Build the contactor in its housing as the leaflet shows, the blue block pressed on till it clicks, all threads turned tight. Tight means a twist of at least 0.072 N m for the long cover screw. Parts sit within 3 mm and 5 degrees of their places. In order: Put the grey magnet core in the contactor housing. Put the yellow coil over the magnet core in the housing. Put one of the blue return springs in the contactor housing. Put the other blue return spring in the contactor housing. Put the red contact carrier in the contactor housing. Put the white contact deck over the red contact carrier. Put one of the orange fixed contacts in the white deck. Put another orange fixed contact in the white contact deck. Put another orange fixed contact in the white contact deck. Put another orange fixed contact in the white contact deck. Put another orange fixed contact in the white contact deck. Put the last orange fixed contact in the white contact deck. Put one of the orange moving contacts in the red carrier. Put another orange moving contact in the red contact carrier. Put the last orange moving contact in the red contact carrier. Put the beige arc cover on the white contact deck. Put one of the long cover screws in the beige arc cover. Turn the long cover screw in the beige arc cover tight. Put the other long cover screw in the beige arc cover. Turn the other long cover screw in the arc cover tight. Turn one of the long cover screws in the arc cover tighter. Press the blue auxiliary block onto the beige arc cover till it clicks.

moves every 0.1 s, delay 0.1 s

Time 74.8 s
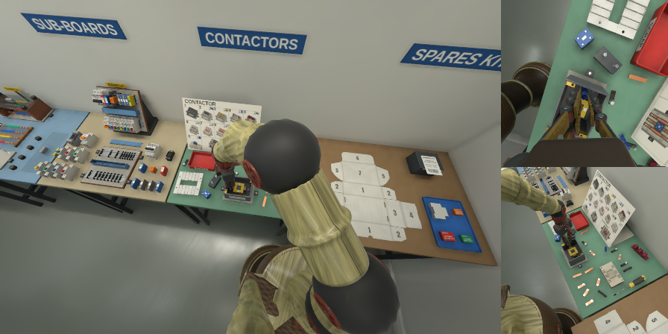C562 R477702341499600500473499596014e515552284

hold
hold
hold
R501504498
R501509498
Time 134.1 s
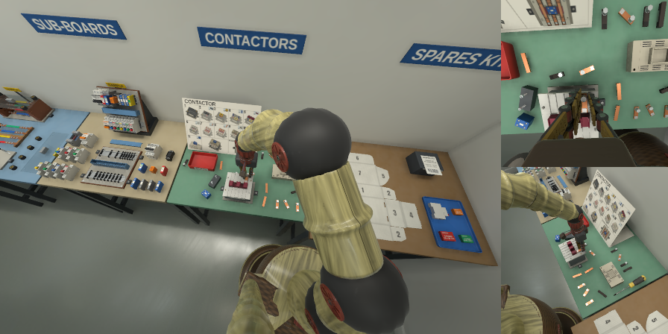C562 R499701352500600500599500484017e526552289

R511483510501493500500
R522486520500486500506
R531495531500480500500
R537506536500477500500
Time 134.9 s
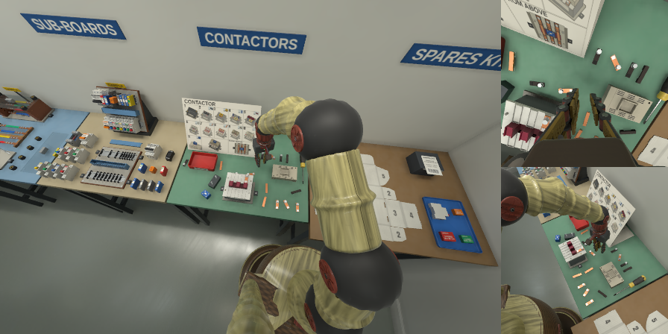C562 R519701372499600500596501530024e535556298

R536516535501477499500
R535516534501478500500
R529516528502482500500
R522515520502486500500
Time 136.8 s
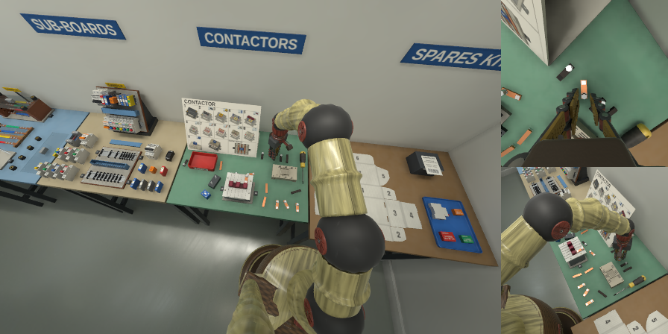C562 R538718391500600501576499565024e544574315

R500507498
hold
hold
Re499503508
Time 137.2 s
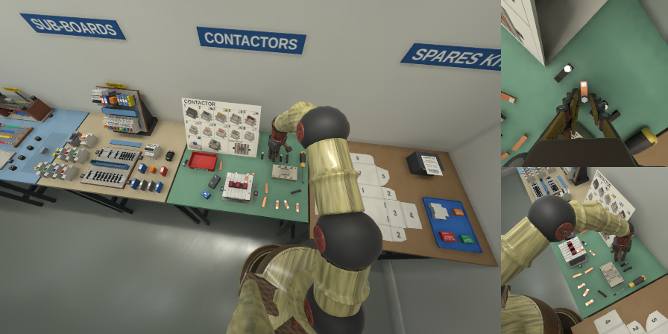C562 R538721391500600501576499565024e544577316

R500498499500500500485
R500499499
hold
hold
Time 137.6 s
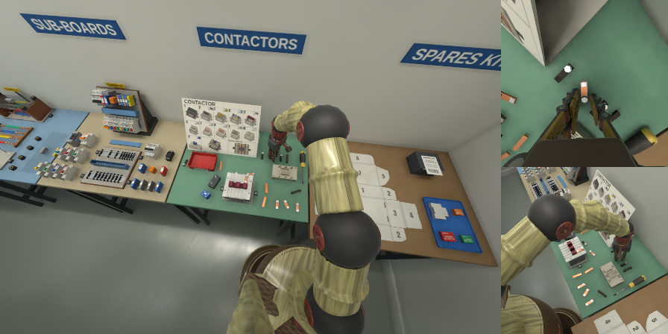C562 R537721391500600501576499565024e544576317

hold
hold
hold
hold
R501497499500500500497
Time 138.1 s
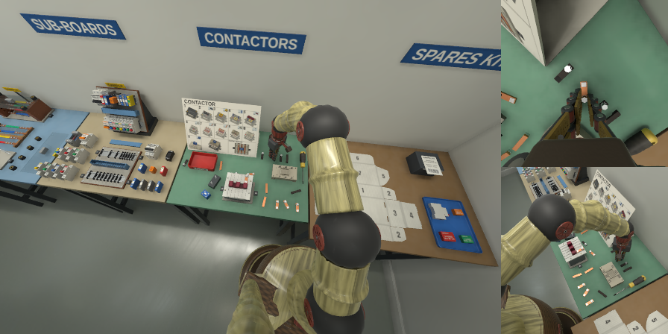C562 R537721391500600501576499565011e544577317

R500490498
R499481496500501500500
R493473487501504500500
R486469476500508500500
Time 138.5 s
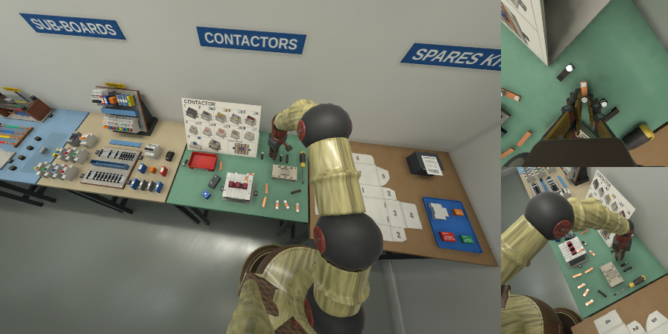C562 R537717390500600501576499565011e544574315

R478472464500513500500
R473475457500516500500
R470480451499517500500
R470479452499518501500
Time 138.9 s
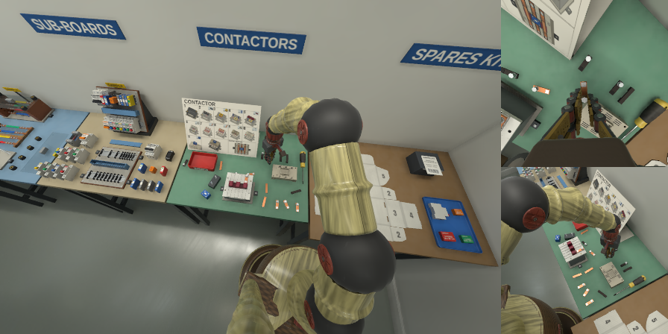C562 R528707376500600502587499550011e540562305

R470479452499518501500
R470479452499518500500
R470479451499517500500
R470480451499518500500
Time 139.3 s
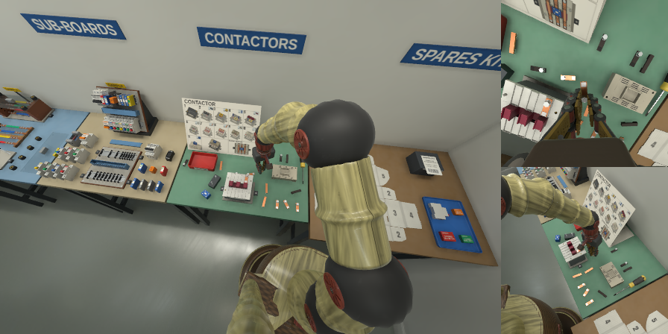C562 R516699357500600501596499527011e535551292

R470482451499518501500
R469484451499518501500
R470489451499518501500
R471494454499517500500
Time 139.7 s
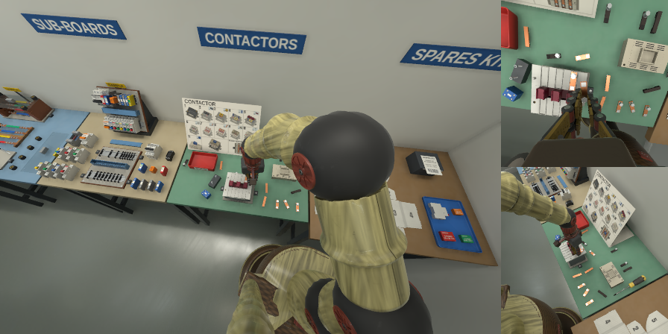C562 R505694341500600501600500506011e531543279

R477503463499513500500
R484510475499509501500
R492514487499505501500
R498512495
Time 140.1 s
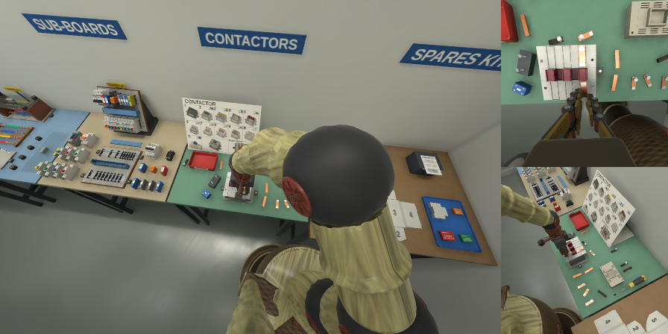C561 R495695326500600501599500486011e527541272

R500507498
hold
hold
hold
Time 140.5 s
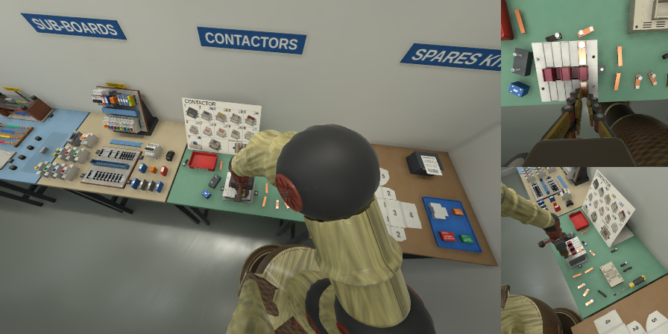C562 R495698325500600500599500485011e525543273

hold
hold
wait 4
R501499499
R501501499501500500500
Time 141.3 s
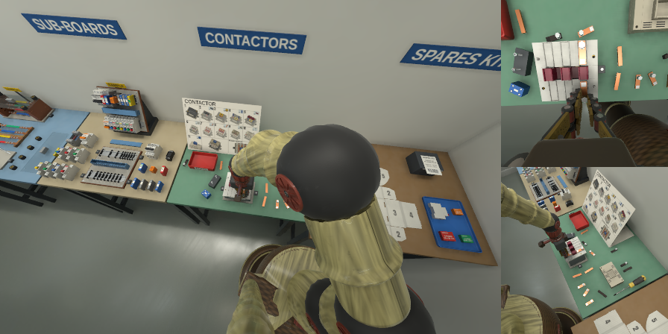C562 R495698325500600500599500485011e525543273

R500503499
R500504499
R500503499
R501502499
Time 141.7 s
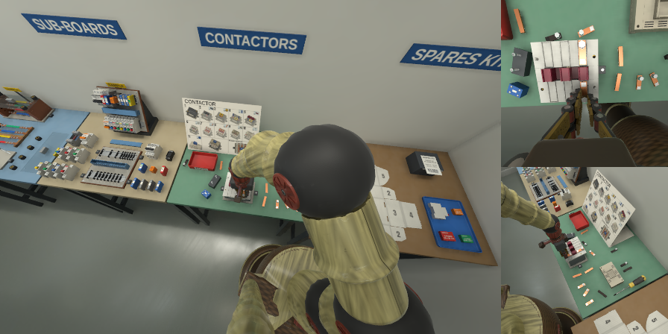C562 R495700325500600501599500485011e524544274

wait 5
R500499499500500500507
hold
hold
Re497500505
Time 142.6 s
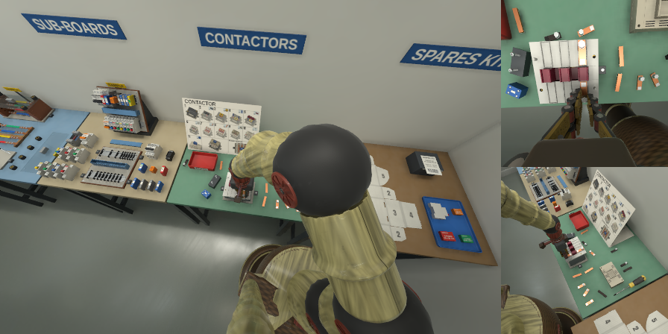C562 R495701325500600501599500485011e524544275

R501499498
hold
hold
hold
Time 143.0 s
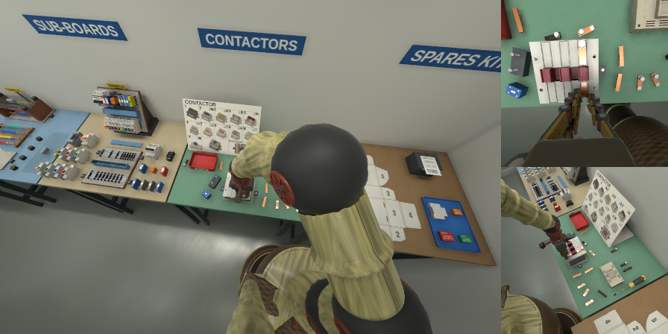C562 R495702325500600501599500485018e524545275

R500490499
R503484499
R517483498
R534489496500499500506
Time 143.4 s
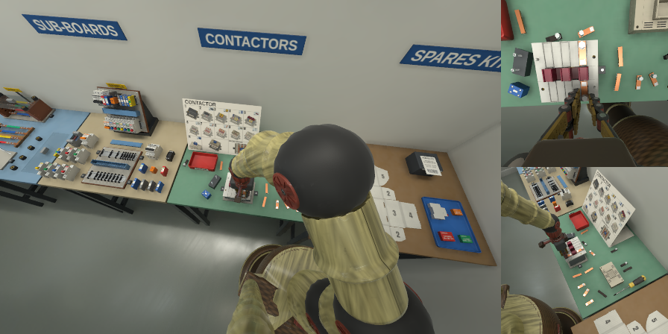C562 R495699325500600501599500485018e525543273

R548499495
R553506496500498500500
R556512495
R555512496500498499500
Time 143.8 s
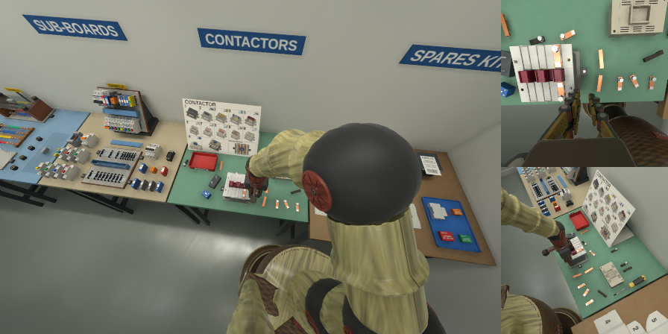C562 R511698324499600501599501487018e533541272

R555513495
R555512495500498499500
R556513494
R556512495500498499500
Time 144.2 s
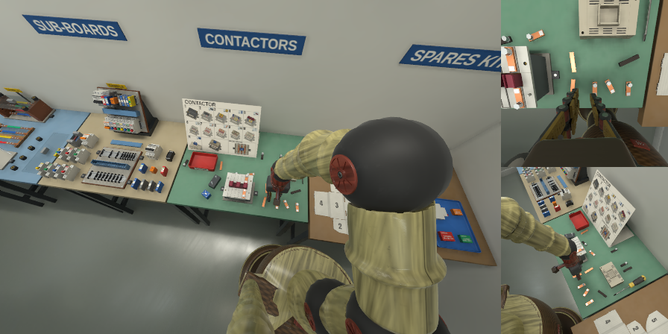C562 R533704323499600500599501489024e543542275

R555513495
R552513496501498499500
R544514496
R534513497
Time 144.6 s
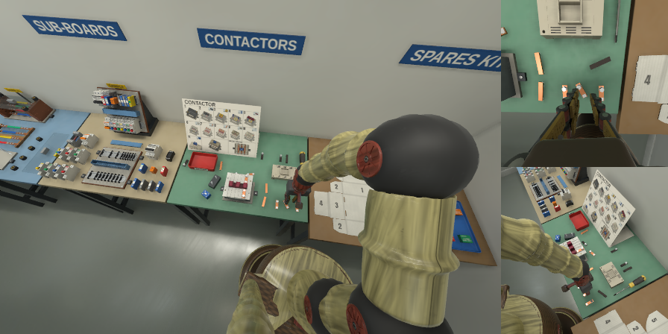C562 R554709321499600500600501491024e554545279

R519513497500499498500
R508511498
R501506499
hold
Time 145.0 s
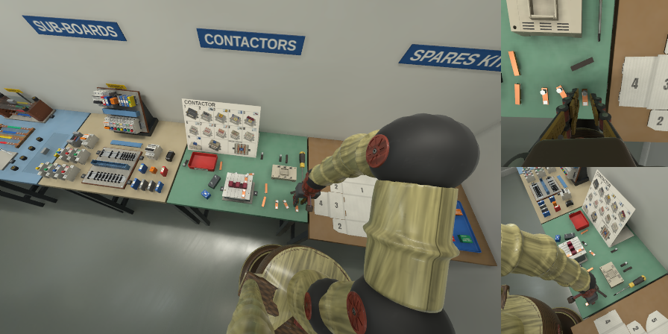C562 R563715321499600501600501492024e559548283

hold
hold
hold
hold
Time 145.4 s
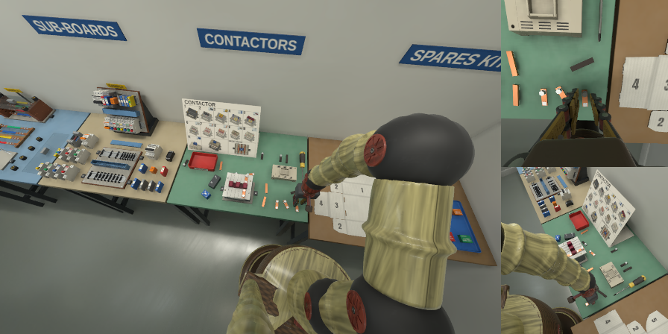C562 R564716321500600501600500492024e559549283

hold
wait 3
R501503499
R501507499
R501512499
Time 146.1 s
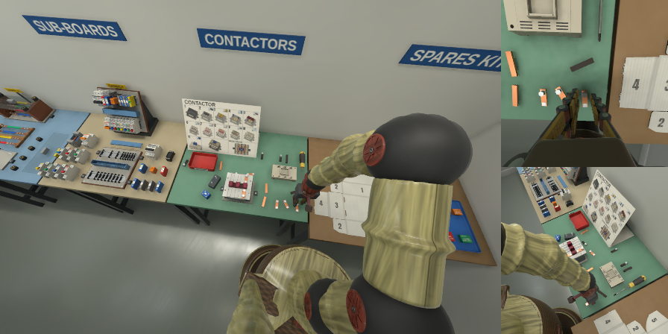C562 R564717321500600501600500492024e559549284

R500514499
R500512498
R500507498
hold
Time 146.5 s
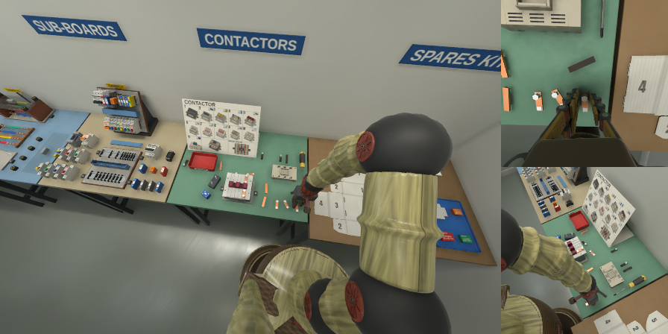C562 R564722321500600500600500492024e560553288

hold
hold
R500499499500500500485
hold
hold
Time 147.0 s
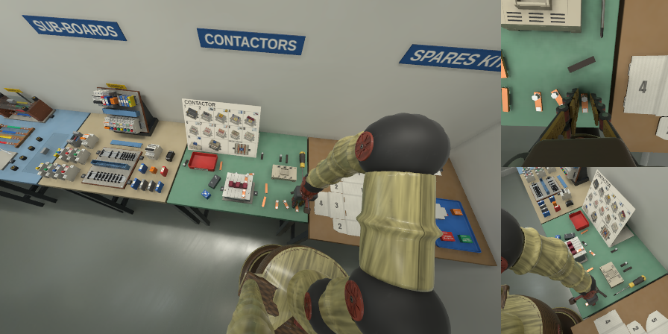C562 R564723321500600501600500492024e560554289

hold
hold
hold
hold
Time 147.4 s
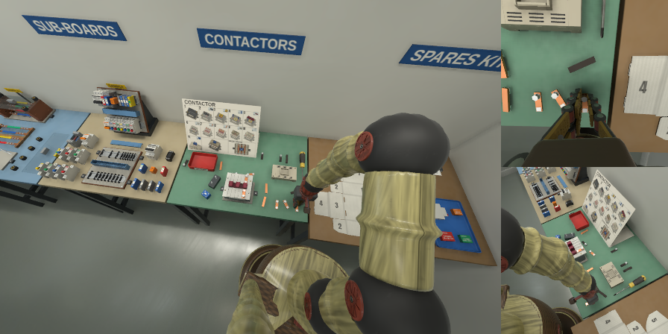C562 R564723321500600501600500492011e560554288

R501499499
R500495499500500500497
R498488500
R488481505
R473477512
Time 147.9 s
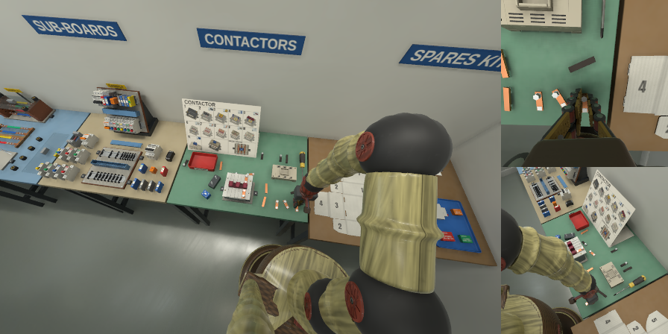C562 R563721321500600500600500492010e559553287

R459477517500501500500
R452477520
R450477521500502501500
R450478521
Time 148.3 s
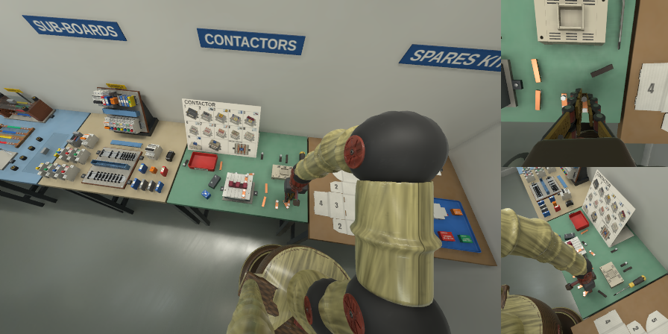C562 R549712327501600501600499491010e550548284

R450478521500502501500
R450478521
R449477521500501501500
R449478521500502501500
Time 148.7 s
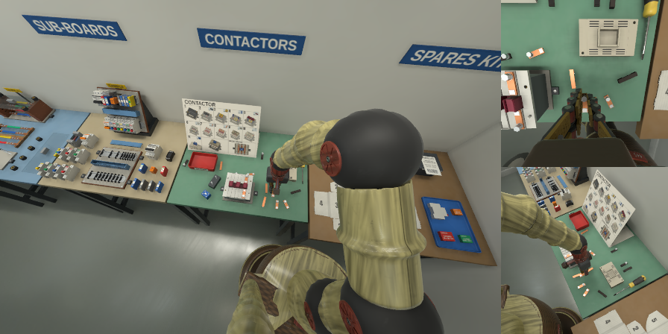C562 R532705335501600501599499489009e540545282

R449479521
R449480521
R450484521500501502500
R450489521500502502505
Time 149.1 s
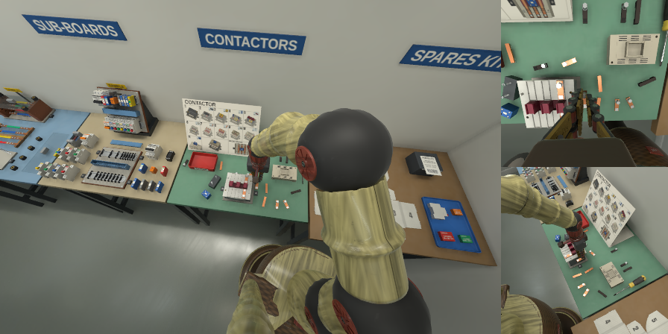C562 R512697343501600501599499487006e532545282

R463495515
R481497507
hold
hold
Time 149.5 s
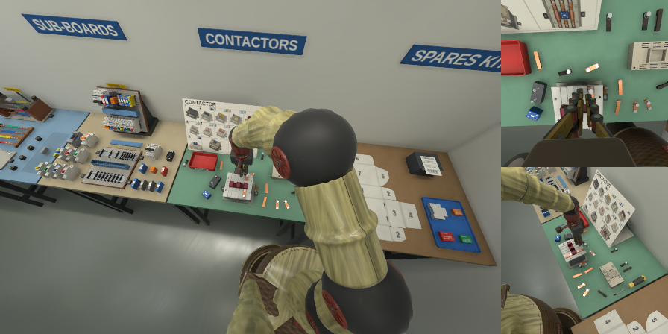C562 R494693351500600500599500486005e526548284

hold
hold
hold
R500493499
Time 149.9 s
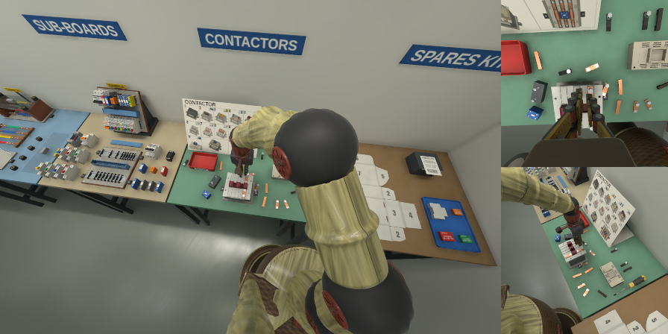C562 R494693351499600500599501486008e525548285

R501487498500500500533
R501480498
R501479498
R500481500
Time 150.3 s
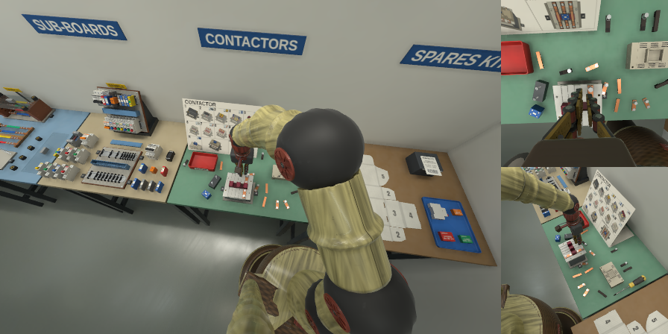C562 R494690350500600500599500486008e526546283

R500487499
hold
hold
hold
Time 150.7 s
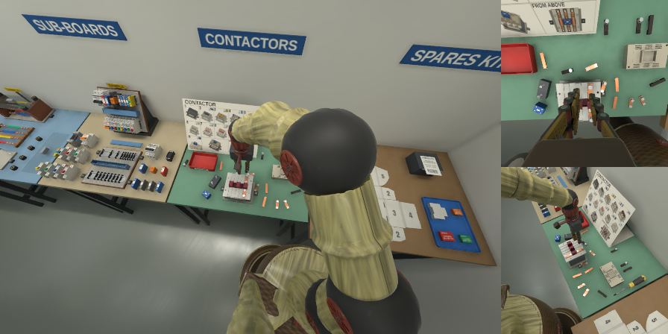C562 R494685351499600500599501486019e527544281

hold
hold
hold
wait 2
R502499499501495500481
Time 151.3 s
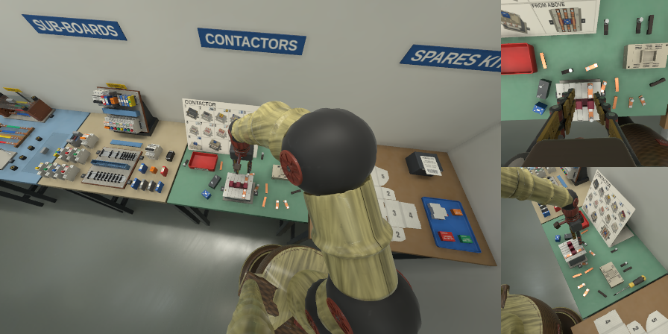C562 R494685351500600500599500486041e527544280

R504500498501487499500
R507503497501477499500
R509505497502468498500
R511506497503462498500
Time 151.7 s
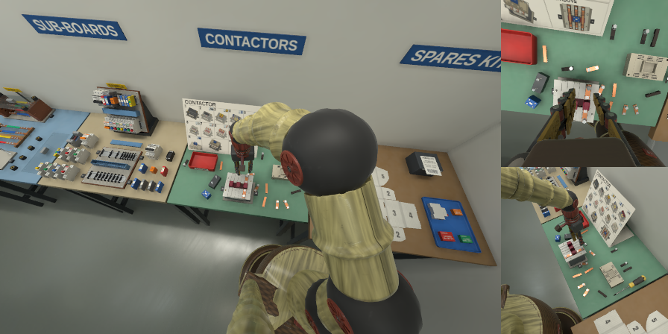C562 R496686351500600501600499508036e528544280

R512505497503460498500
R512506497503460499500
R511507496503460499500
R511507496503460499500
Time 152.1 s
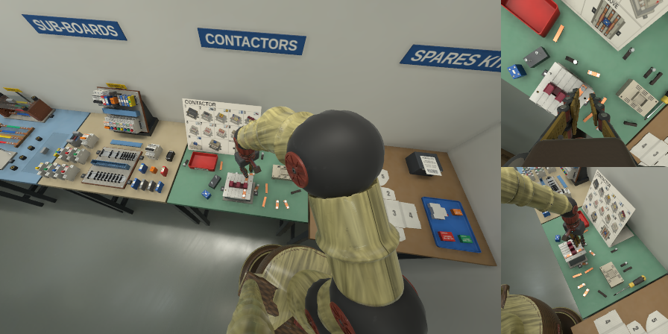C562 R500688350501600505585496553022e529544280

R511505497504460500500
R511506497503460501500
R511506497503459501500
R511506497503459501500
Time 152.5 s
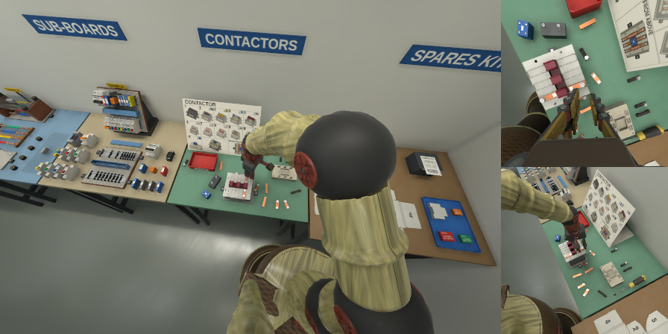C562 R504692349496599510538492592022e532543279

R511506497504459502500
R511506496503460502500
R511507496503460502500
R510506496502460503500
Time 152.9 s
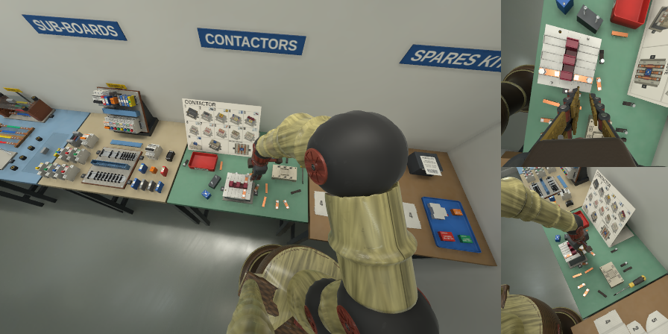C562 R508695348489599510490489599022e535544280

R510507496502459503500
R511508497501459503500
R511511496501461503500
R509516497501466503500
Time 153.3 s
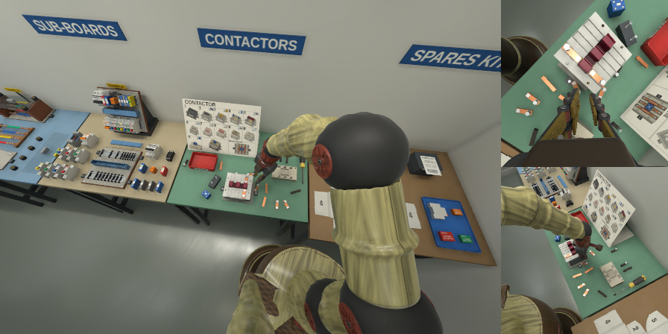C562 R513699348481598503435485574022e539548283

R507521497501472503500
R505525496500482502500
R503526498500491501500
R501521498
